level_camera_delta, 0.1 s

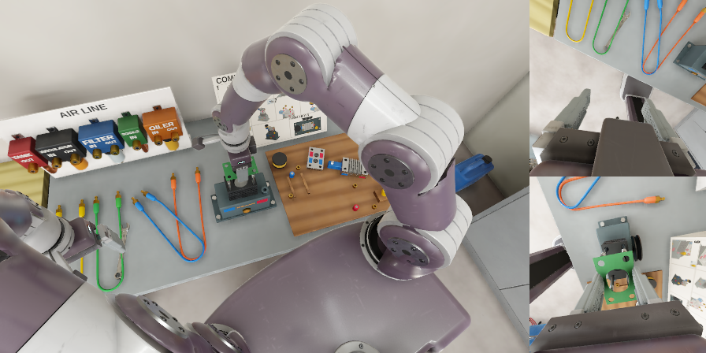R -64 683 399, 1 100 0, -28 0 96, 50. L -338 585 132, 0 100 0, 85 0 52, 94. Base. Camera 906, 0 88 48, 100 0 0

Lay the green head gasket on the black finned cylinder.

R496510499500501500499 L500500500 B500500500
